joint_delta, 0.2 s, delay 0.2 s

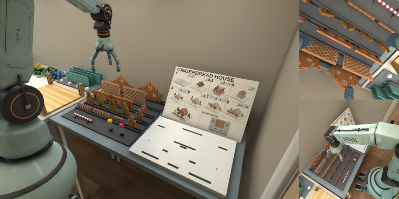R joints 4 6 104 1 63 -87, 423 -27 290, 0 0 -100, 12 99 0, 125, tips 0 -70 147, 61 35 147, -61 35 147. Torso joints 285. Base. Camera -283 -556 573, 81 33 -49, 38 -92 1

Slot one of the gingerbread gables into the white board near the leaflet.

R488587412499499684474t500510500i485491500m515491500 B500500500
